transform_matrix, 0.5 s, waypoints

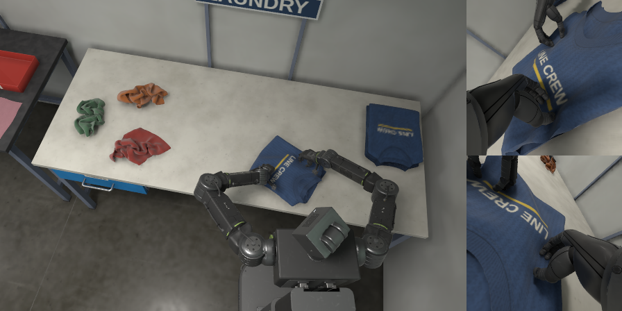R 596 -93 821, 0 0 -100, 72 69 0, 25, tips 12 21 104, 18 58 105, 3 58 105, -11 59 102, -23 60 92. L 518 96 820, 0 0 -100, -86 51 0, 25, tips 13 -20 105, 18 -58 105, 3 -58 105, -10 -59 103, -23 -61 92. Base. Camera -200 304 2467, 45 -2 -89, 0 -100 2
right matrix: -0.693 0.721 0.002 0.596 0.721 0.693 0.003 -0.093 0.001 0.004 -1.000 0.821; gripper: 0.025; thumb: 0.012 0.021 0.104; index: 0.018 0.058 0.105; middle: 0.003 0.058 0.105; ring: -0.011 0.059 0.102; little: -0.023 0.060 0.092
left matrix: -0.514 -0.858 -0.003 0.518 -0.858 0.514 0.000 0.096 0.001 0.003 -1.000 0.820; gripper: 0.025; thumb: 0.013 -0.020 0.105; index: 0.018 -0.058 0.105; middle: 0.003 -0.058 0.105; ring: -0.010 -0.059 0.103; little: -0.023 -0.061 0.092
base: 0.000 0.000 0.000

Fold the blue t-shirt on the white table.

right matrix: -0.475 0.880 -0.001 0.556 0.880 0.475 -0.002 -0.163 -0.001 -0.002 -1.000 0.818; gripper: 0.027; thumb: 0.012 0.018 0.105; index: 0.018 0.057 0.105; middle: 0.004 0.058 0.106; ring: -0.011 0.058 0.102
left matrix: -0.725 -0.688 -0.001 0.531 -0.688 0.725 -0.005 0.039 0.004 -0.003 -1.000 0.817; thumb: 0.014 -0.022 0.105; index: 0.018 -0.060 0.106; middle: 0.003 -0.059 0.105
